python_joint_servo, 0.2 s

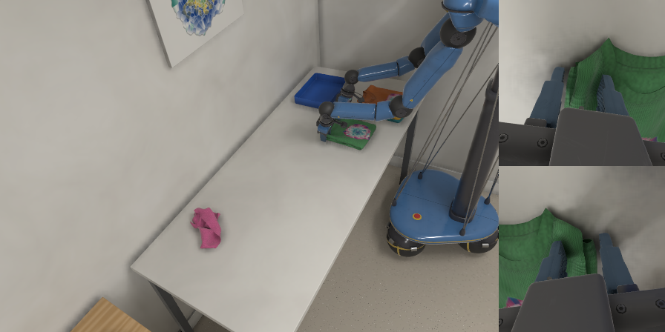R joints -29 28 57 8 -69 28, 567 94 821, 18 25 -95, 2 -97 -25, 40. L joints 14 19 71 17 -84 -18, 569 274 821, 17 -26 -95, -6 -97 25, 40. Torso joints 737. Base. Camera -90 1655 2086, 49 -55 -68, -83 -53 -16
right.servo_j([-0.514, 0.490, 0.989, 0.144, -1.198, 0.483])
right.gripper.move(0.040)
left.servo_j([0.253, 0.326, 1.244, 0.301, -1.475, -0.310])
left.gripper.move(0.040)
torso.move(0.737)
base.move(0.000, 0.000, 0.000)

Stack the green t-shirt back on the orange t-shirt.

right.servo_j([-0.516, 0.497, 0.967, 0.143, -1.191, 0.485])
left.servo_j([0.250, 0.326, 1.233, 0.303, -1.470, -0.308])
torso.move(0.736)
